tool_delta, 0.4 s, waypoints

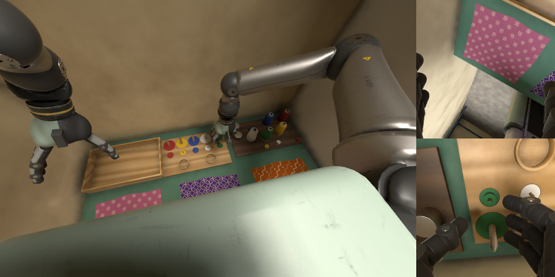R 73 601 352, -1 100 1, -98 -1 -20, 40, tips 0 -29 144, 23 27 146, 0 29 146, -23 28 147. L -336 347 129, -22 91 -36, 82 37 43, 126, tips 0 76 145, 23 -74 147, 0 -74 147, -23 -74 147. Base. Head -12 60. Camera 1495, 0 87 50, 100 0 0

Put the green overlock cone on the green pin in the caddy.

R499435448500501533519t500489501i500511501m500508501r500510500 L500500500 B500500500
